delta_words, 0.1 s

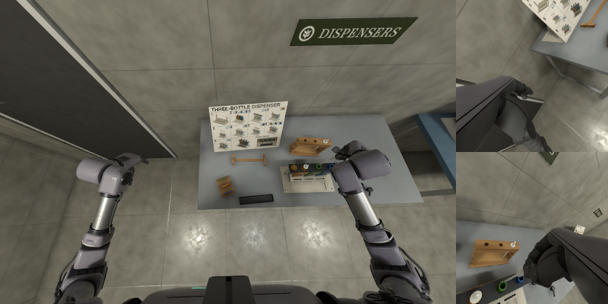R 471 603 218, 4 100 4, 69 -6 73, 0, tips 15 37 124, 21 53 124, 5 51 125, -12 42 56, -28 40 51. L -411 677 167, -22 95 -23, -24 -28 -93, 96, tips 15 12 123, 26 -105 124, 5 -106 125, -16 -106 122, -40 -102 103. Base. Camera 917, 0 93 36, 100 0 0

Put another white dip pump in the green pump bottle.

R down 8 tipnear 2 close 1t500510497i500496499m500494497r500500500l500499500 L right 0 B500500500
